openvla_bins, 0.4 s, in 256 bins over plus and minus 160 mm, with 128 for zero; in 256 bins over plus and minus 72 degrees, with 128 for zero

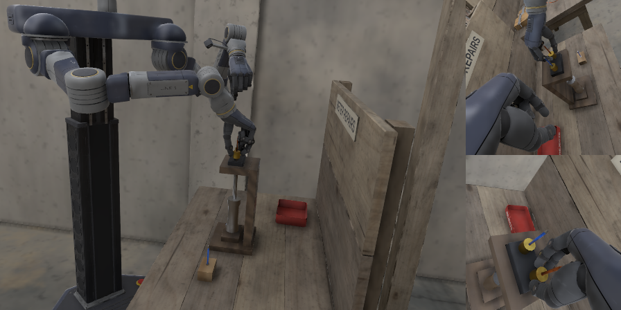R 10 -11 1143, -7 95 29, 82 -12 57, 18, tips 17 31 124, 23 63 124, 5 64 125, -9 41 58, -22 40 52. L 4 -207 1353, -7 95 30, -22 -31 93, 5, tips 15 -32 124, 16 -60 125, 6 -44 74, -10 -40 66, -21 -39 60. Base. Camera 642, 6 -95 -30

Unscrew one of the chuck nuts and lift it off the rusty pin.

128 128 129 124 187 147 45 128 128 128 128 128 128 128 128 128 128 128 128 128 128 128 128 128 128 128 128 128 15 128 128 128 128 128 128 128 128 128 128 128 128 128 128 128 128 128 128
